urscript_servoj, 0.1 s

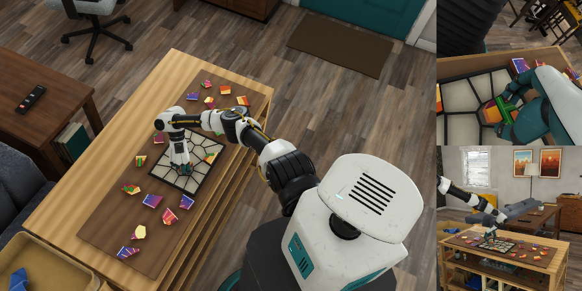R joints -8 61 50 105 -86 -125, 174 -591 58, -1 2 -100, 21 98 2, 34, tips 15 19 124, 24 70 126, 6 67 125, -10 42 56, -22 41 51. Torso joints 449. Base. Camera 359 170 1428, -21 -50 -84, -93 37 2
servoj([-0.1389, 1.0661, 0.8662, 1.8375, -1.4975, -2.1808])
rq_move(163)
set_thumb([0.015, 0.019, 0.124])
set_index([0.024, 0.070, 0.126])
set_middle([0.006, 0.067, 0.125])
set_ring([-0.010, 0.042, 0.056])
set_little([-0.022, 0.041, 0.051])
set_torso([0.449])
set_base([0.000, 0.000, 0.0000])

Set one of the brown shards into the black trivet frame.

servoj([-0.1385, 1.0660, 0.8696, 1.8319, -1.4979, -2.1760])
rq_move(203)
set_thumb([0.016, 0.032, 0.122])
set_index([0.023, 0.062, 0.124])
set_middle([0.006, 0.063, 0.123])
set_ring([-0.011, 0.042, 0.056])
set_little([-0.021, 0.041, 0.051])
set_base([0.000, 0.000, 0.0004])
